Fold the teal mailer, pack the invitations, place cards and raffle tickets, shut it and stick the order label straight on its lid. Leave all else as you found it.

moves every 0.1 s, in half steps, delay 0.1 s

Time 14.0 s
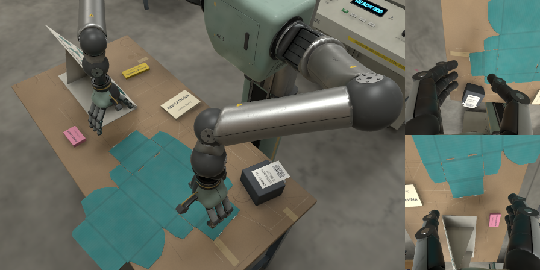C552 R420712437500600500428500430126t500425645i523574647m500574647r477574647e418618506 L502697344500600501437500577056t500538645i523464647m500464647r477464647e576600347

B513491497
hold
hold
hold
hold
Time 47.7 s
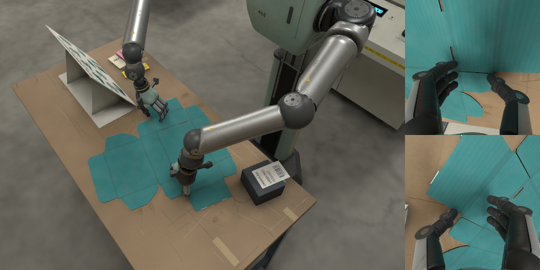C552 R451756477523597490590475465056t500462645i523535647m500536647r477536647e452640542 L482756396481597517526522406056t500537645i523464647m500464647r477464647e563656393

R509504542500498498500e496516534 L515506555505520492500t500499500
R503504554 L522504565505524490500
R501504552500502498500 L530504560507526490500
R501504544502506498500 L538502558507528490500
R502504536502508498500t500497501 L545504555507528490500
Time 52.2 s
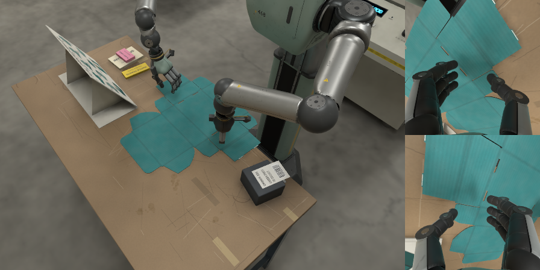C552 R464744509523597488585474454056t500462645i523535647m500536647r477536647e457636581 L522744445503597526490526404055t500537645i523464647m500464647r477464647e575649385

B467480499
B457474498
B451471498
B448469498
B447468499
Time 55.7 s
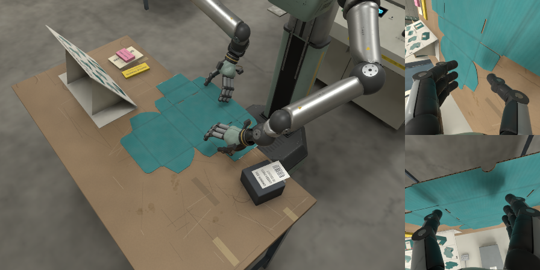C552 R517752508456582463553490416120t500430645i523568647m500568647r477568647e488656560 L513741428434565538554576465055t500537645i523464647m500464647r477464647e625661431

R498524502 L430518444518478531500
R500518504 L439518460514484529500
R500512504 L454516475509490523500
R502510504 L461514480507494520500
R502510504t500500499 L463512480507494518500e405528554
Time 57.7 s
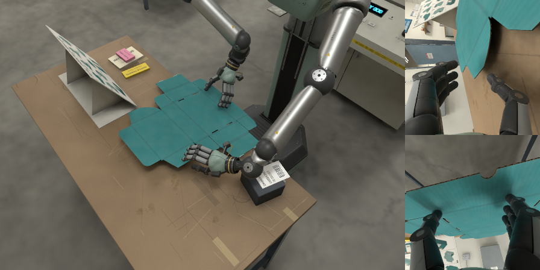C552 R517759508455581463552491415120t500430645i523568647m500568647r477568647e491659556 L492746413412534534532594488055t500537645i523464647m500464647r477464647e598678446

Rt500501501 L466496534
L455496543
R500498502 L453496543
R494480496496500502500 L470494532496502502500
R485460489494500506500 L493494518490508505500
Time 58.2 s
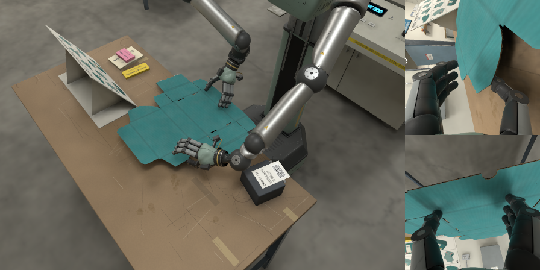C552 R516759507455581463552490415119t500431645i523568647m500568647r477568647e491659556 L482746421413534535532594488056t500538645i523464647m500464647r477464647e593679449

R468462474493500508500 L505494514488512505500t500500499
R452482461493500508500t500499500e488470507 L505492512488512505500
R450502461494500506500 L505494512488512505500
R460516470494500504500 L505496514488512505500
R477524485496500504500 L505496514490512505500
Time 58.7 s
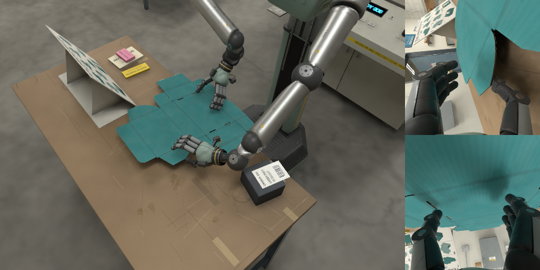C552 R507754499450576459553489416119t500430645i523568647m500568647r477568647e489653557 L482746423415534539526593476056t500538645i523464647m500464647r477464647e589678451

R494524496 L505492514490512505500
R502516502 L509480515484514507500e475488512
Rt500502500 L515468517481518509500e482474497
Ri500499500 L517458519481524511500e491470487
L521456521479528513500e524474464
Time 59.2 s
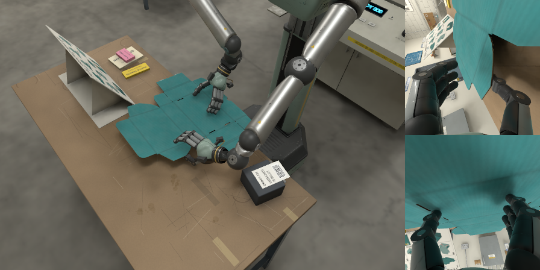C552 R504757497447574458553490416121t500429645i523569647m500568647r477568647e489655557 L484743426418534546516591461057t500538645i523464647m500464647r477464647e583676454

R502514504t500503501 L528450524473532518500t500498501e549472449
Rt500503501 L536448530471532518500
L542444535471532516500
Rt500504501i500498501 L549448547471532514500t500497500
L553448555469530514500
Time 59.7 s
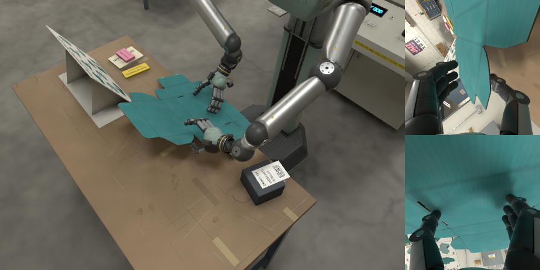C552 R504756497448574458553490416121t500428644i523569646m500568647r477568647e489655557 L493729433428536559486576437057t500539646i523464647m500464647r477464647e598668441

Rt500505502i500498501 L560452560467530516500t500496499
L566462566467532516500
Rt500506502i500497501 L566478566471532516500
L566488564473532516500t500496499
Rt500507503 L570502564471532518500t500497500
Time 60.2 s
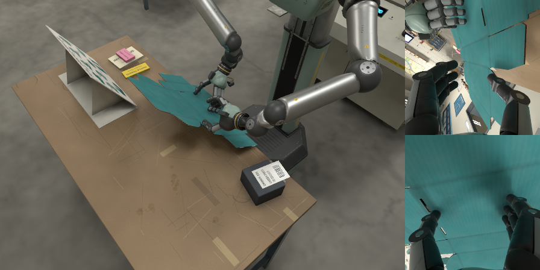C552 R504756497448575458553490416122t500428644i523570646m500568647r477568647e489654557 L511719450440546565456549425056t500537645i523464647m500464647r477464647e622661431

Rt500507503 L574512560473532520500t500501500
L578524557477534523500
L577536553480534525500
Rt500507503i500496502 L571548546484532525500
Rt500508502 L565556542485530523500
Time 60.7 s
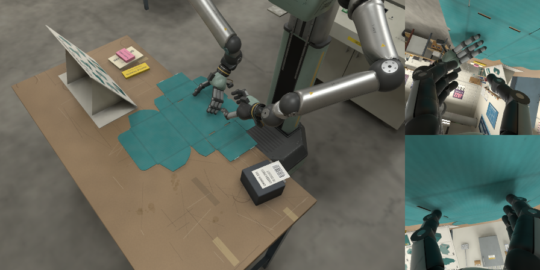C552 R504757497447574459553491416121t500429645i523569646m500568647r477568647e489655556 L531726465449550570428520434055t500537645i523464647m500464647r477464647e637658430

L540540530491520515500
Ri500495502 L510510507496506504500
L477478487505490492500
Ri500494502 L450454471513478481500
L434448462517472477500
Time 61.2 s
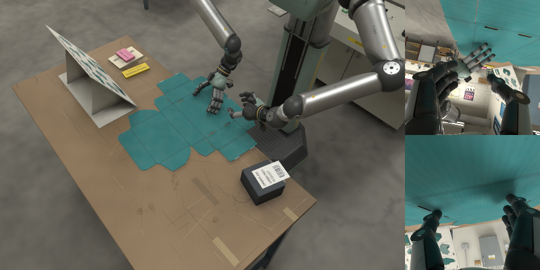C552 R504757497447574459553490416120t500430645i523570646m500568647r477568647e489655557 L535730467451549572423514438055t500537645i523464647m500464647r477464647e640659430

R502510502498500496500t500508502i500493502 L429454458516470475500e458490495
L427466454519470477500
L427474450523470479500
L431486448525470480500
Ri500492501 L430496444525470482500
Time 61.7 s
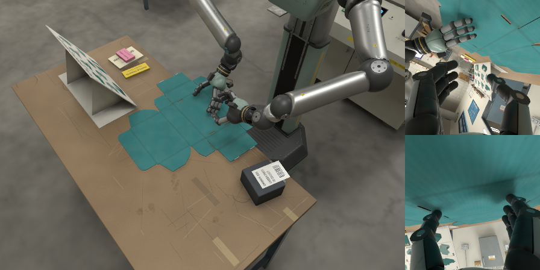C552 R504757497448575459553490416120t500430645i523570647m500568647r477568647e489655557 L518720456444548567445540426055t500537645i523464647m500464647r477464647e629658430

Rt500509502 L430508444527470484500
L433518446529472484500
Ri500492502 L443536449531472484500
R502510504 L453556457531472486500
Rt500510503i500491503 L478574469521486485500
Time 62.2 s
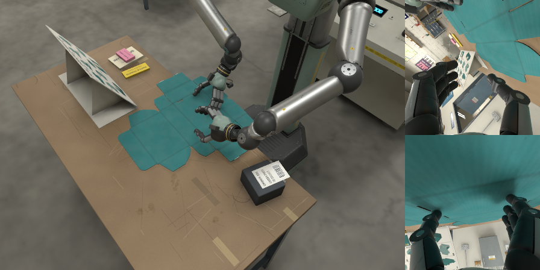C552 R504757497448575459553491416120t500429644i523569646m500568647r477568647e489655557 L500723440434540564473567430055t500537645i523464647m500464647r477464647e611664435

L503576484503506486500e405508544
L524564497487524491500e418498539
Ri500490503 L541552510480534493500e442498532
Rt500510503 L549548515476538493500e454500529
L549546517476538493500e464504526
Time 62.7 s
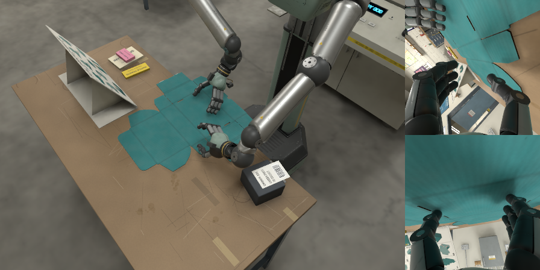C552 R504757497448575459553490416120t500430645i523569646m500568647r477568647e489655557 L504744437448548571473569433055t500537645i523464647m500464647r477464647e590667445

L531528512484526495500e477504517
Ri500490503
hold
L502498504
Ri500489503
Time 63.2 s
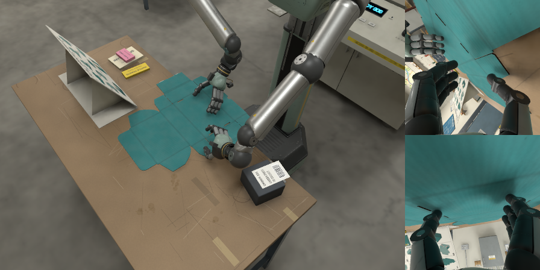C552 R504757497448575459553490416120t500430645i523569647m500568647r477568647e489655557 L509749439460556573464563431055t500537645i523464647m500464647r477464647e586667448

hold
Rt500511503
hold
L500500502
L500500500
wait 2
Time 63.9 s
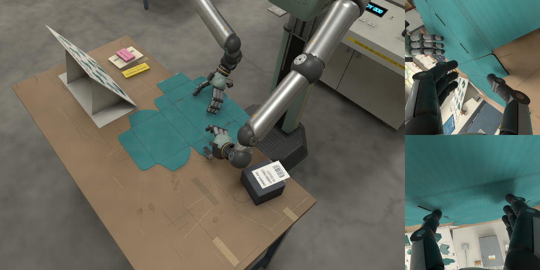C552 R504757497448575459553490416120t500430645i523569647m500568647r477568647e489655557 L509749439460556573464564432055t500537645i523464647m500464647r477464647e585667448

Ri500489502
hold
R502508502 L500496498504492498500
R502502502 L493492486512478493500
R502494502t500512503 L487488477515466489500
R502488502t500509502i500492502 L484486475517462489500
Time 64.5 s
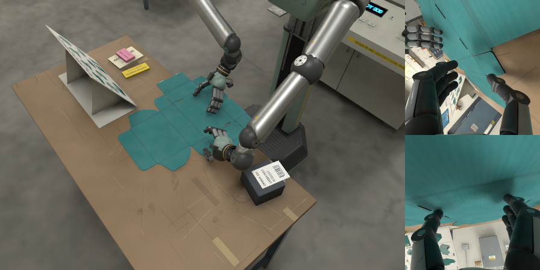C552 R504757497448575459553490416116t500434646i523564647m500568647r477568647e489655557 L508749436454553571474569432055t500537645i523464647m500464647r477464647e586668448

R504484506i500496501e496486500 L486484475517460489500
R511480509t500494499i500506499e496488498 L489484477517460489500
R515484511500502498500t500491498i500509498e500496498 L489484477517462489500
R517492515502502496500i500508498 L485486479519462489500
R519496519504502496500t500495498 L481490477519460491500e500512506
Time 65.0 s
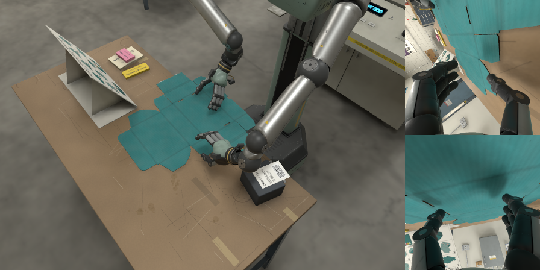C552 R506753498449576459552488415116t500434646i523565647m500568647r477568647e489653557 L502745427435548559506581442055t500537645i523464647m500464647r477464647e590669446

R521498519504502496500 L479494477520460493500e496514506
R523498519504502496500 L477496479520462497500e497518512
R521498519i500501500 L477498479520462499500e491516513
R521498519502502498500 L475502480520460499500e501520512
R521498521504504496500e507500490 L471504480520460501500e507526510
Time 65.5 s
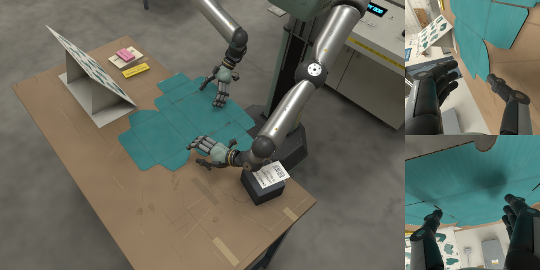C552 R511753503451579462550489414119t500431645i523568647m500568647r477568647e490655556 L495745419419541541528590466055t500537645i523464647m500464647r477464647e590673447

R521498519504504496500e509492483 L469506480520462503500e515532511
R521498519504502498500e511490483 L467508480522460503500e517538513
R517502515502502498500e507494488 L477502483516468503500e515532513
R509512509e504502496 L490500493508482504500e506520508
R500518506 Le500504502
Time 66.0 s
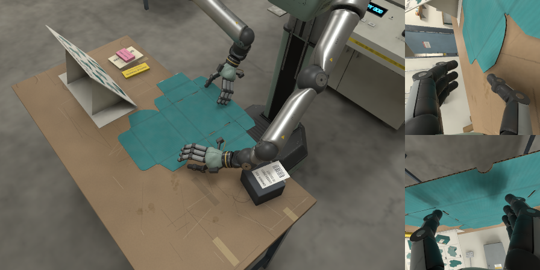C552 R516754507453581465548490413119t500431645i523568647m500568647r477568647e492654552 L488747413408534520534594493055t500537645i523464647m500464647r477464647e594681450

R500522504
R502522502
R502520502
R502516504
R500508504
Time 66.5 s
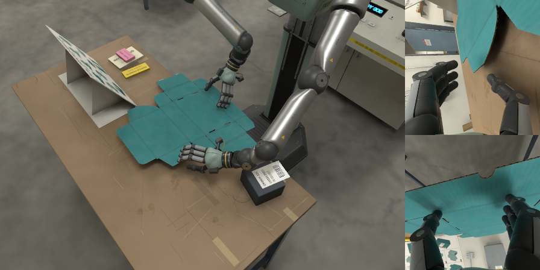C552 R516759507453581465548490413119t500430645i523568647m500568647r477568647e493658553 L487747412408534519533594494055t500537645i523464647m500464647r477464647e595682451

hold
hold
hold
hold
L502494508
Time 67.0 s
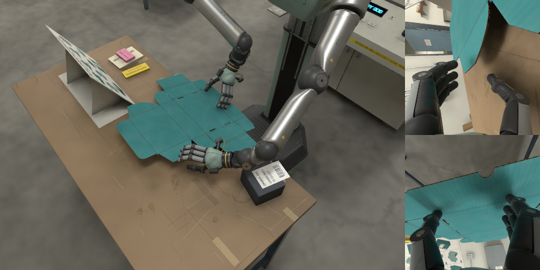C552 R516760507453581465548490413119t500430645i523568646m500568647r477568647e493658553 L487747412408534519533594493055t500537645i523464647m500464647r477464647e595682451

L503492510
hold
hold
hold
Rt500500501i500499501 L481496523
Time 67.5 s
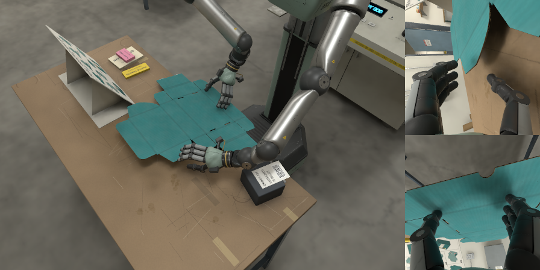C552 R516760507453581465548490413119t500430645i523568646m500568647r477568647e493658553 L487747413408534519533594493055t500537645i523464647m500464647r477464647e597684450

L461494543
L453494549
R500496502i500499500 L457494545498502500500
R494474496498500502500 L476496532494506500500
R483456487494500506500 L495496518490510503500
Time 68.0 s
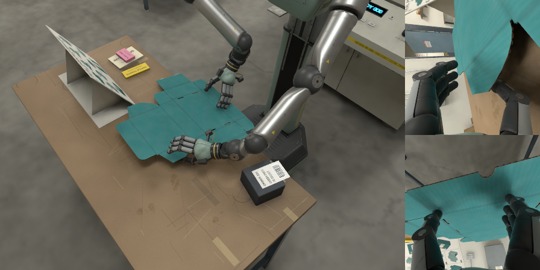C552 R516759507453581465548490413120t500430646i523567647m500568647r477568647e493658553 L477746423408534520533594492055t500537645i523464647m500464647r477464647e593686454

R462464474495500508500t500500499i500501500 L505494512488514503500
R448486463495500508500e485472509 L507494512488516503500
R450504465495500508500 L505492512488514503500
R462516472494500506500 L505494514488514503500
R479522485 L507492514488514503500
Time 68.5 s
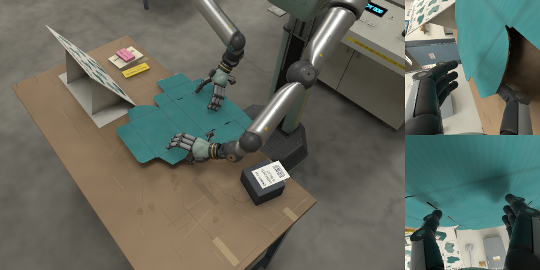C552 R505754500448576462548489413119t500430645i523568647m500568647r477568647e491653554 L477746424410534527529593479056t500538645i523464647m500464647r477464647e586679454

R494524498 L509490513488516505500t500500501
R502518504 L513472517482524507500
Rt500501501 L519456521475534512500
Ri500499500 L523450521471538514500
Ri500499499 L527452522471538514500
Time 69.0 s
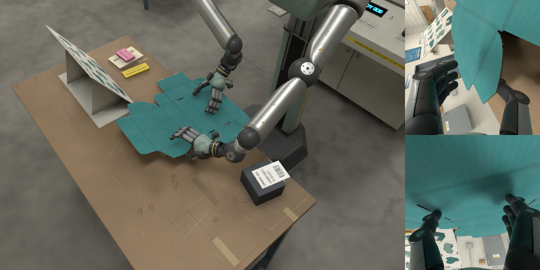C552 R503757497446574461548489413120t500429644i523568647m500568647r477568647e491654554 L480740429416533542513589456057t500539646i523464647m500464647r477464647e586675452

Rt500502501 L532452526473538514500t500498500
L540450532473538516500t500497499
L549446543469536516500
Ri500499501 L557446553467534514500
Rt500503502i500499502 L564450558467534514500t500497499
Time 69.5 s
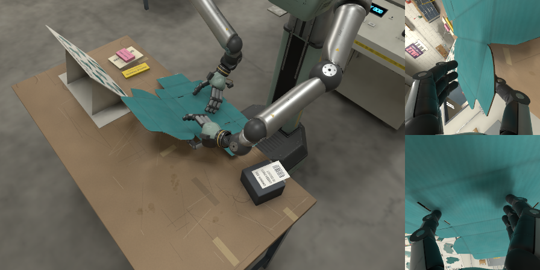C552 R503756497446574460548489413121t500429644i523568645m500568647r477568647e491654554 L491726437428537559482572433057t500539645i523464647m500464647r477464647e599669441

L568462562469534514500t500496499
Rt500504502 L570476564469536514500
Rt500504501 L574488564469536516500
L576500561473536518500t500495500
L580512559475538520500
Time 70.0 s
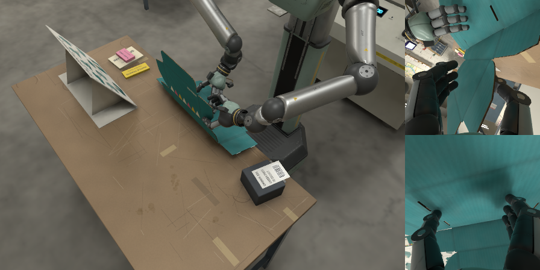C552 R503756497447575460549488413121t500429645i523568646m500568647r477568647e490653555 L511720453441548566451544425057t500539645i523464647m500464647r477464647e622664432

Rt500504501 L577524553477538523500t500494500
Rt500504501i500499501 L577536547480538525500
L575550545484536527500
L569556542486534525500
Ri500498502 L544538525491522515500
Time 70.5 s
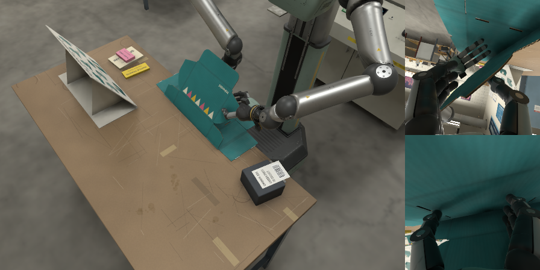C552 R503757497446575461549490413120t500430645i523569647m500568647r477568647e491654554 L533730466454550574421514441054t500536645i523464647m500464647r477464647e635663431

Ri500497502 L508508505498504502500t500498500
Rt500504502i500497501 L473476488505488488500t500498500
L444452473513474479500t500499500e476488495
Ri500497500 L430448464517468477500
Ri500497500 L427458460516468475500t500501500
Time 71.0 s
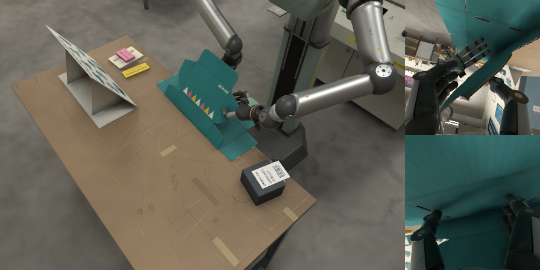C552 R503757497446575461549490413120t500430645i523569647m500568647r477568647e491654554 L528726464452550572426521436053t500535645i523464647m500464647r477464647e635662431

Rt500505501 L425468459519466477500
L425476455523466479500t500502500
Ri500496501 L427488452525468480500
L427496450525468482500t500502500
Ri500495501 L429508448527468484500
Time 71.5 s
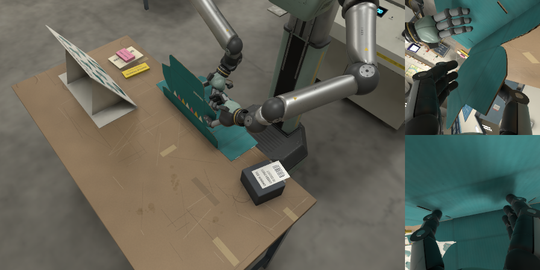C552 R503757497446575461548490413120t500430645i523569646m500568647r477568647e491654554 L508719451441546566454549426055t500536645i523464647m500464647r477464647e622663432

L433518450529468486500
L443536457529470486500
Ri500494502 L458552463527472486500
L472564470521482487500
L489566479511496489500e403502548
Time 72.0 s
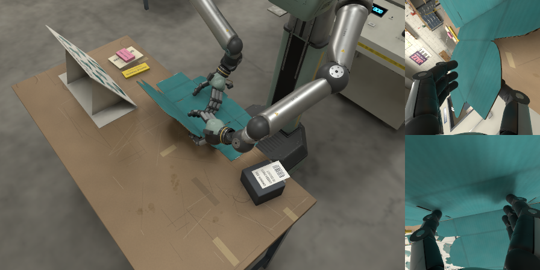C552 R503757497446575462548491413120t500430645i523569646m500568647r477568647e491654554 L493729438430537561482573434055t500537645i523464647m500464647r477464647e603669439

Rt500506502 L509554491498514492500e414494543
Ri500493502 L530542502486530493500e436496538
L538536506480536495500e448506539
L539536510480536495500e461522543
L539538512482536495500e477536542
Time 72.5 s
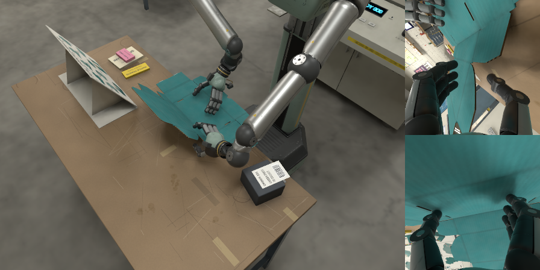C552 R503757497446575461549490413120t500430645i523569646m500568647r477568647e491654554 L499743437447547571473570433055t500537645i523464647m500464647r477464647e584669450

L539536516482536495500e494540532
Ri500492503 L525520514488522497500e501526516
L511504509
hold
L502498504500500500500
